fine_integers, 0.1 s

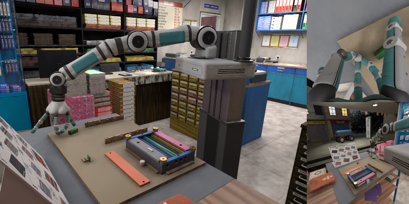R 805 -22 41, 9 5 -99, -50 87 0, 14, tips 0 -15 146, 101 -33 139, 9 13 146, -9 12 147, -103 -33 138. Base. Camera 689 1080 485, -30 -91 -27, -95 31 2
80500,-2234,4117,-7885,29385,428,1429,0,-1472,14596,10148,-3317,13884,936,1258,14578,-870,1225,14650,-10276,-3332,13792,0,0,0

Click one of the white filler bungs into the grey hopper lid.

80276,-2014,6477,-7886,29387,430,0,0,-467,14015,10000,-3234,13947,464,634,14165,-310,372,14127,-10024,-3244,13917,-3,0,0
